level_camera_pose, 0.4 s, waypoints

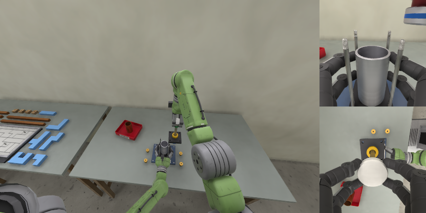R 96 479 445, 0 100 0, -10 0 -99, 32, tips 18 -24 145, 18 24 145, -18 23 145, -18 -23 145. L 34 743 446, 13 6 99, 99 -1 -13, 47, tips 19 31 145, 18 -32 146, -18 -32 145, -18 30 145. Base. Camera 842, 0 64 77, 100 0 0
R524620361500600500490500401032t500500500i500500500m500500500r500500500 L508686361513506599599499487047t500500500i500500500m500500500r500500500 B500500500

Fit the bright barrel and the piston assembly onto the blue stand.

R509622362500600500490500401017t499529487i502457474m502459477r502542477 L508690361512509599599500488032t499467487i500546478m500546478r500455479
